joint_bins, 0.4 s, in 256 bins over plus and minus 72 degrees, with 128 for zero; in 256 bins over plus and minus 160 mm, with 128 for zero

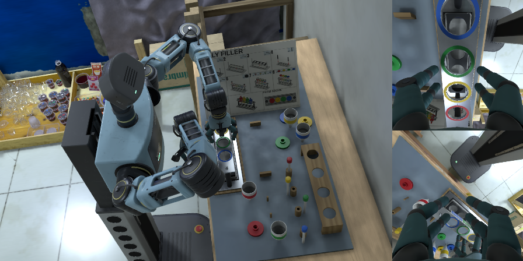R joints 125 14 -104 132 -66 64 149, 233 3 241, 0 1 -100, -77 64 1, 29, tips 18 -23 131, 19 23 131, -19 22 131, -19 -22 131. L joints 83 62 -98 138 -103 83 -99, 322 182 142, 0 0 -100, -100 -8 0, 67, tips 18 42 131, 19 -42 131, -19 -42 131, -19 41 131. Torso joints 741. Base. Camera 432 -915 1601, -12 61 -79, 99 1 -14

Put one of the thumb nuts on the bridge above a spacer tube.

128 128 128 128 128 128 128 67 128 128 128 128 128 128 128 128 128 128 128 128 137 139 138 128 144 136 124 134 129 122 129 128 133 128 128 133 128 128 123 128 128 128 128 128
